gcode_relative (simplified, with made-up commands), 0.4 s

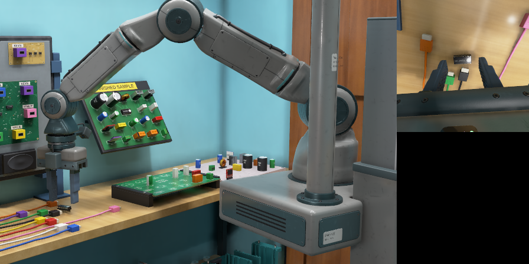R 445 475 25, 0 -1 -100, -84 -54 1, 50. Base. Camera -937 1014 407, 82 -55 -15, -56 -83 0

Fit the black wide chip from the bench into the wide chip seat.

G91 G1 X-0.2 Y0.1 Z-2.7 A0.4 B-0.2 C-0.8 S50.4
